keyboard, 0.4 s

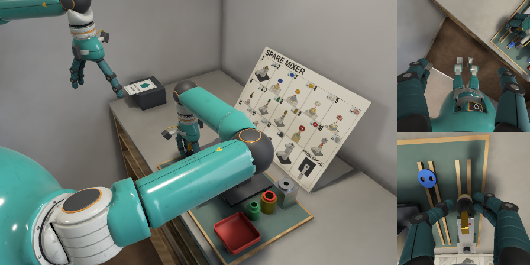R -44 681 735, 0 100 0, -50 0 86, 36, tips 0 -27 146, 12 26 146, -12 26 146. L -289 433 754, 0 100 0, 89 0 -45, 126, tips 0 75 145, 12 -74 147, -12 -74 147. Base. Camera 714, -2 62 78, 100 3 0

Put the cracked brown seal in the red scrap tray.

R> a1 r31
